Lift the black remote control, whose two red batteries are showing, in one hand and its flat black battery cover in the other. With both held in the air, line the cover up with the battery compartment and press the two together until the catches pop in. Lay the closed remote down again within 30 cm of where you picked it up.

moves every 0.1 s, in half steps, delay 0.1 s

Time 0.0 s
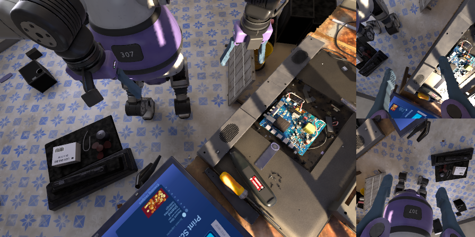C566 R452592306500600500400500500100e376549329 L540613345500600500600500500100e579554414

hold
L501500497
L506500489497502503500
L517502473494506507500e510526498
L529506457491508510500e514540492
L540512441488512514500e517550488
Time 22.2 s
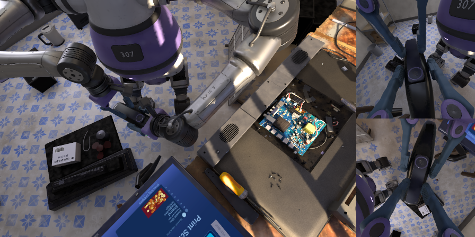C566 R444627312517598490449500414027e355571324 L451632308426552542549500587053e546572335

hold
R500504500501500502500
R500508500503502501500
R502508499
R499506498500500500490
R500506500498500501490
R500504500500500500490
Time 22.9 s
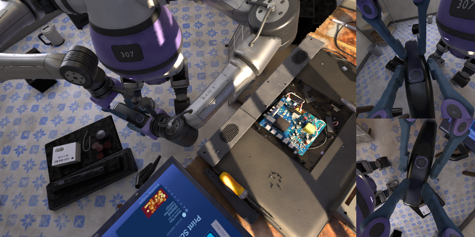C566 R445629311516598491449500414027e356572324 L451632308426552542549500587053e546572335

R500506500
R500508500
R500510500
R501510502
R501508502
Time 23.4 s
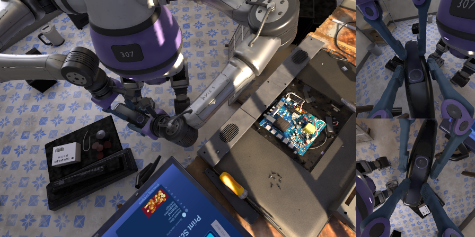C566 R445630311516598490449500414026e356572324 L451633308426553542549499587053e546572335

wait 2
R500510500
R500514500
R500518500
R500518500
hold
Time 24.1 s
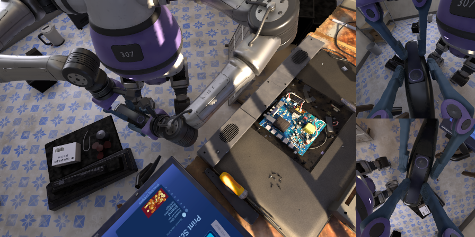C566 R445631311516598490449500414026e356573324 L452633307427554541549499587053e546571335

hold
R498508501
R498502501
R500500500
R502500499
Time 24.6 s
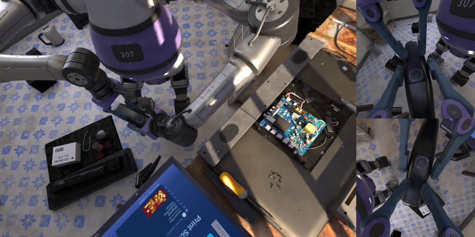C566 R444630311516598490449500414026e356572324 L451633308427554542549500587053e545571335

hold
hold
R501504502499500498516
hold
hold
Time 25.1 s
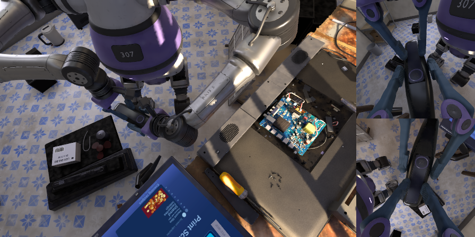C566 R444630311516598490448499414031e356572324 L451633308426553542549500587053e546571335

hold
R500498500 L504504498
R493482503 L519508489499494498500
R484466509500500500504 L542512477500486500500
R468456522 L568510462500466500500e553502538
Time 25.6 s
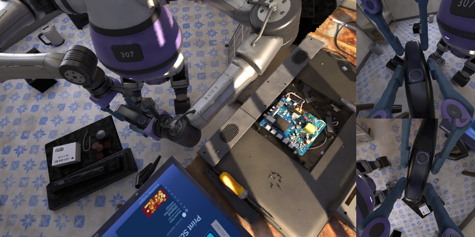C566 R443628312516598490448500414042e355572324 L454633306425553539546500589053e547572336

R451456539501500502509 L587506449500444500500e578494564
R436472554 L591500448500432500500e584496579
R427492562500500500503 L590500450500430500500e578502584
R431502558 L586500452500428500500e570512585
R446504547 L576498459500434500500e555512577
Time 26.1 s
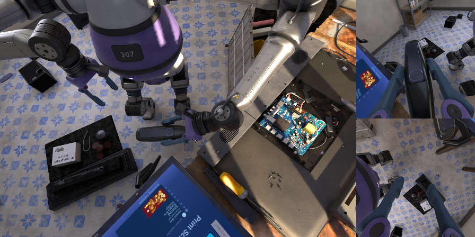C566 R427621325517598490448500414054e340567330 L478635292415553492490500600053e566572353

R470502526 L546498476498460501500e531516547
R489502509 Le512522519
L499502498500498500500e509530511
L500500500e509534511
Le508534509
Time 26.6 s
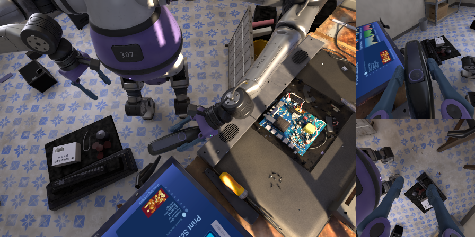C566 R422621330516598490448500414054e333568333 L486634288420552470466500594053e575578365

Re500498500 Le506534508
Re500500500 Le503532507
Le504530509
Le501536508
Le502534510
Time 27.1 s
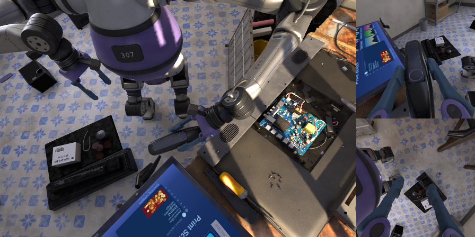C566 R422621330516598490448500414054e333568333 L486635288420552470466500594053e576587367

R500500500 Le498534505
Le499536507
Le496536506
Le496534506
Le496532506
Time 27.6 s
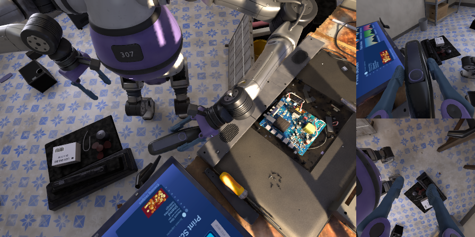C566 R422621330516598490449500414054e333567333 L486634288420552471466500594053e576597370

Le494538507
R493498505 L523500488500478500500e504524524
R484498513 L556500469500446500500
R486498513 L572498465500436500500
L565496470500442500500
